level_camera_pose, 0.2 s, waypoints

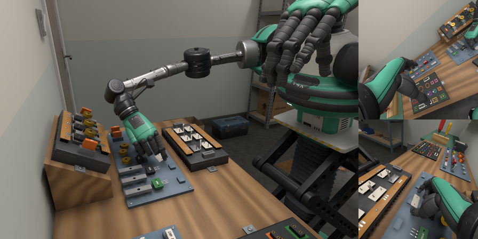R -60 353 612, 36 92 17, 47 -2 -88, 31, tips 15 15 124, 15 79 125, 6 44 74, -10 40 66, -21 39 60. L 180 68 356, 0 100 0, 92 0 39, 96, tips 15 12 123, 21 -106 124, 4 -106 125, -13 -107 122, -28 -104 102. Base. Camera 387, 0 38 93, 100 0 0
R485588403536592517547498412031t500500500i500500500m500500500r500500500l500500500 L545517339500600500592500539096t500500500i500500500m500500500r500500500l500500500 B500500500

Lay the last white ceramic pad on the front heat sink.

R486590404536592518547499411031
